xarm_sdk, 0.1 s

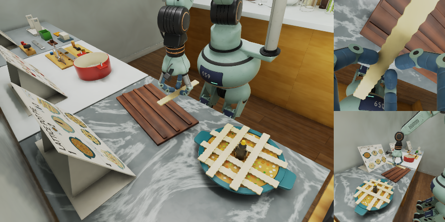R 431 122 157, -1 -1 -100, -2 -100 1, 21, tips 0 -24 133, 12 10 131, -13 10 130. Base. Camera 872 581 597, -49 -59 -64, -73 68 -7
arm.set_servo_cartesian([431.1, 122.2, 157.3, 179.2, 0.6, -1.2])
arm.set_gripper_position(126)
arm.move_thumb(0.0, -24.1, 133.1)
arm.move_index(12.5, 9.5, 130.5)
arm.move_middle(-12.6, 9.5, 130.4)
base.move(0.0, 0.0, 0.0)

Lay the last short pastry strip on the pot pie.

arm.set_servo_cartesian([431.7, 185.1, 156.3, 179.6, 0.9, 0.3])
arm.set_gripper_position(39)
arm.move_thumb(0.0, -19.3, 130.5)
arm.move_index(11.2, 6.7, 129.2)
arm.move_middle(-11.4, 6.7, 129.1)
base.move(-0.2, -0.2, 0.0)
